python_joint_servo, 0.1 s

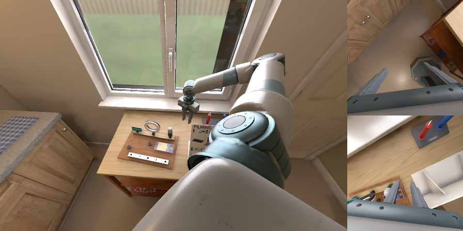R joints 48 88 -78 111 77 -63 117, 393 -566 1015, -1 0 -100, -100 2 1, 37. L joints 40 58 -52 124 66 -97 55, 464 331 1056, 0 0 -100, 0 -100 0, 128. Torso joints 945. Base. Head -51 47. Camera 105 -63 1670, 43 -53 -73, -78 -63 0
right.servo_j([0.842, 1.534, -1.357, 1.937, 1.343, -1.108, 2.050])
right.gripper.move(0.037)
left.servo_j([0.703, 1.018, -0.906, 2.156, 1.161, -1.699, 0.964])
left.gripper.move(0.128)
torso.move(0.945)
base.move(0.000, 0.000, 0.000)
head.move(-0.892, 0.814)

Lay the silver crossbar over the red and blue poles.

right.servo_j([0.961, 1.388, -1.436, 2.031, 1.250, -1.213, 1.714])
left.servo_j([0.703, 1.019, -0.905, 2.156, 1.161, -1.697, 0.963])
head.move(-0.890, 0.814)
